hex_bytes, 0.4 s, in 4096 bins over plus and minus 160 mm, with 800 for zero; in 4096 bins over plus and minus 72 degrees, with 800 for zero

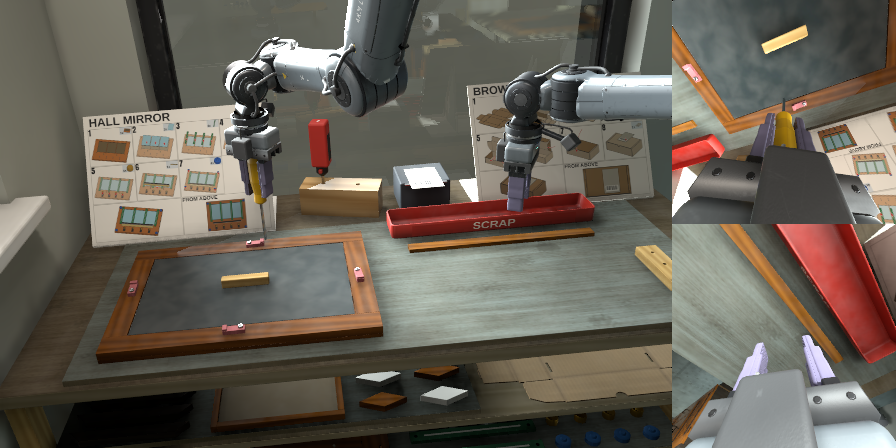R 326 538 1084, 0 100 0, 43 0 90, 51. L -181 487 1086, 0 100 1, -90 -1 45, 27. Base. Camera 671, -3 47 88, 100 6 0

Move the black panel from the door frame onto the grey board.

80080080080080080073E8F46888268088036D9FFF800800800
